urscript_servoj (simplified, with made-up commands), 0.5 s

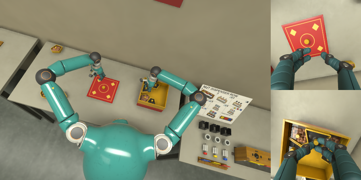R joints 123 64 -97 103 110 -76 49, 481 -153 142, -1 2 -100, 98 20 0, 2, tips 0 -11 145, 12 12 147, -12 3 144. L joints 126 71 -104 100 -68 77 115, 502 229 153, 1 0 -100, 40 92 0, 26, tips 0 22 146, 12 -21 146, -12 -21 147. Torso joints 442. Base. Camera -77 30 1208, 44 -8 -89, 11 -98 14
right: servoj([2.1400, 1.1138, -1.6918, 1.8017, 1.9258, -1.3345, 0.8571])
right: rq_move(251)
right: set_thumb([0.000, -0.011, 0.145])
right: set_index([0.012, 0.012, 0.147])
right: set_middle([-0.012, 0.003, 0.144])
left: servoj([2.1978, 1.2422, -1.8114, 1.7425, -1.1923, 1.3415, 2.0041])
left: rq_move(203)
left: set_thumb([0.000, 0.022, 0.146])
left: set_index([0.012, -0.021, 0.146])
left: set_middle([-0.012, -0.021, 0.147])
set_torso([0.442])
set_base([0.000, 0.000, 0.0000])

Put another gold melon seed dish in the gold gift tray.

right: servoj([2.0918, 1.0990, -1.7038, 1.8171, 1.8790, -1.2872, 0.8774])
right: rq_move(255)
right: set_thumb([0.000, -0.006, 0.143])
right: set_index([0.012, 0.001, 0.142])
right: set_middle([-0.012, 0.002, 0.143])
left: set_thumb([0.000, 0.023, 0.146])
left: set_middle([-0.012, -0.021, 0.146])
